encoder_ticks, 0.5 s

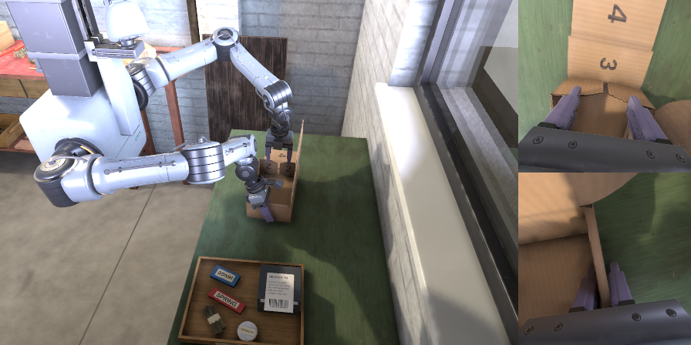R joints 99 -6 -121 85 -68 -11 5, 523 20 24, 39 -14 -91, -8 -99 11, 19. L joints 106 38 -119 93 -70 12 49, 532 261 84, 0 0 -100, 100 -8 0, 70. Torso joints 557. Base. Camera 586 -842 1000, -9 74 -67, 99 11 0
3173,1982,673,3019,1277,1920,2107,19,3257,2484,690,3102,1251,2184,2601,70,557,0,0,2048

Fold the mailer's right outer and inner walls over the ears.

3156,1968,648,3026,1289,1873,2122,16,3255,2488,689,3108,1249,2184,2602,71,555,0,0,2048
